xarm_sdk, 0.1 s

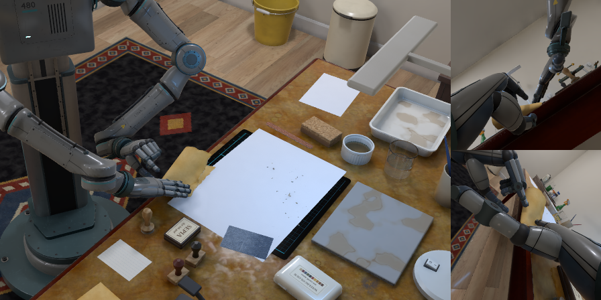R 580 144 -25, 16 20 -97, -22 96 16, 93, tips 123 8 34, 27 142 91, 5 150 96, -17 141 93, -39 120 81. L 476 179 7, 88 34 -34, -31 -13 -94, 17, tips 15 -23 122, 15 -73 123, 6 -36 87, -9 -32 79, -18 -32 70. Camera 1628 -213 1104, -68 36 -64, 41 91 7
right.set_servo_cartesian([579.8, 144.4, -25.1, 170.7, 11.6, -169.2])
right.set_gripper_position(850)
right.move_thumb(122.6, 7.6, 34.0)
right.move_index(26.6, 141.5, 90.7)
right.move_middle(4.5, 150.1, 96.5)
right.move_ring(-17.2, 141.4, 93.0)
right.move_little(-39.4, 120.3, 81.2)
left.set_servo_cartesian([476.0, 178.6, 6.6, -109.6, -0.7, -68.8])
left.set_gripper_position(153)
left.move_thumb(14.8, -22.8, 121.8)
left.move_index(15.4, -72.6, 123.3)
left.move_middle(6.1, -36.5, 86.9)
left.move_ring(-9.1, -31.8, 79.0)
left.move_little(-17.7, -32.2, 70.0)

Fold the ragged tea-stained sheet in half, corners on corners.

right.set_servo_cartesian([580.0, 144.4, -25.9, 171.1, 11.6, -169.2])
right.move_thumb(122.5, 7.1, 33.8)
right.move_index(26.9, 140.5, 92.1)
right.move_middle(4.5, 149.8, 97.2)
right.move_ring(-17.2, 141.2, 92.6)
right.move_little(-40.1, 120.4, 80.6)
left.set_servo_cartesian([481.6, 177.3, 6.0, -108.9, -0.9, -63.3])
left.move_thumb(14.9, -22.8, 121.8)
left.move_index(14.9, -72.8, 123.0)
left.move_middle(6.1, -36.4, 86.9)
left.move_ring(-9.0, -31.5, 77.9)
left.move_little(-17.2, -32.2, 70.5)
